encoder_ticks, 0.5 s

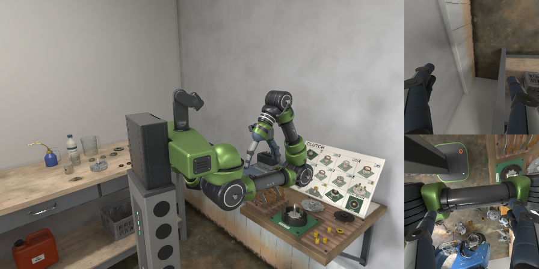R joints 0 79 129 0 112 0, 261 -217 1215, 0 0 -100, 100 0 0, 126, tips 0 -75 146, 12 74 147, -12 74 147. L joints 41 37 78 -30 -115 -47, 531 686 763, 33 34 -88, -94 6 -33, 126, tips 0 75 145, 12 -74 147, -12 -74 147. Torso joints 409. Base. Camera -358 -886 1576, 46 85 -27, 87 -49 -4
2043,2952,3513,2044,3322,2051,126,0,-75,146,12,74,147,-12,74,147,2514,2471,2931,1702,736,1513,126,0,75,145,12,-74,147,-12,-74,147,409,0,0,2048

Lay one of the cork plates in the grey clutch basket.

2042,2956,3509,2044,3321,2052,126,0,-75,146,12,74,147,-12,74,147,2514,2473,2933,1701,731,1511,126,0,75,145,12,-74,147,-12,-74,147,420,0,0,2048
